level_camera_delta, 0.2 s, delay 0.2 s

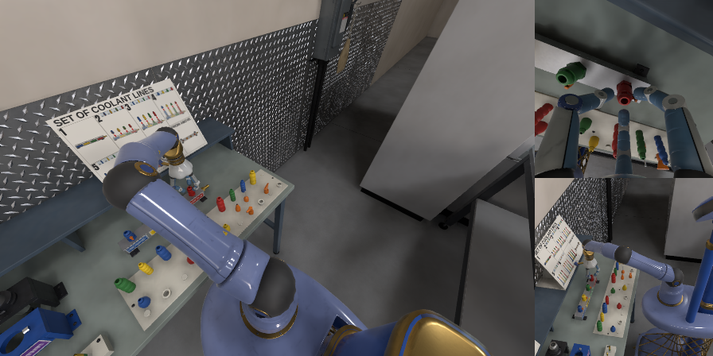R -337 646 540, 0 100 -1, 74 1 68, 33, tips 0 -25 146, 21 12 147, -21 12 146. Base. Camera 730, 0 74 67, 100 0 0

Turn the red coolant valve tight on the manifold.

R500500500500398501499t500500500i500500500m500500500 B500500500
